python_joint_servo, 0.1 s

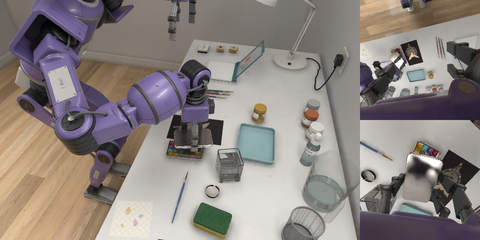R joints 81 72 -37 107 81 -100 32, 585 -237 72, 0 0 -100, -31 95 0, 80. L joints 152 53 -79 102 -59 97 -96, 486 -43 350, 0 0 -100, 0 100 0, 128. Torso joints 290. Camera 713 -870 746, -19 71 -68, 97 26 -1
right.servo_j([1.415, 1.259, -0.644, 1.865, 1.413, -1.744, 0.553])
right.gripper.move(0.080)
left.servo_j([2.654, 0.926, -1.370, 1.772, -1.025, 1.694, -1.678])
left.gripper.move(0.128)
torso.move(0.290)

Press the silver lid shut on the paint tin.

right.servo_j([1.408, 1.264, -0.642, 1.877, 1.411, -1.743, 0.577])
right.gripper.move(0.066)
